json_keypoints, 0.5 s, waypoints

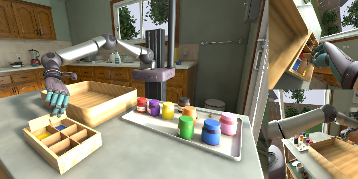R 805 34 87, 45 6 -89, -1 100 7, 0, tips 15 40 124, 24 52 125, 1 51 124, -10 43 56, -22 42 51. Base. Camera 1013 546 298, -78 -56 -27, -57 82 -5
{"arm": {"points": [751.0, 26.6, 193.6, 805.2, 24.3, 86.1, 805.1, 44.3, 87.5], "thumb": [14.5, 39.8, 124.2], "index": [24.4, 52.3, 124.7], "middle": [1.2, 51.5, 124.4], "ring": [-10.3, 43.1, 55.9], "little": [-22.0, 41.7, 51.0]}, "base": [0.0, 0.0, 0.000]}

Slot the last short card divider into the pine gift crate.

{"arm": {"points": [752.2, 27.8, 164.4, 805.1, 26.0, 56.3, 805.6, 45.9, 58.0], "thumb": [17.3, 63.8, 113.3], "index": [20.6, 40.3, 118.8], "middle": [5.5, 41.0, 118.1], "ring": [-10.7, 42.7, 55.5], "little": [-21.6, 41.7, 50.9]}}
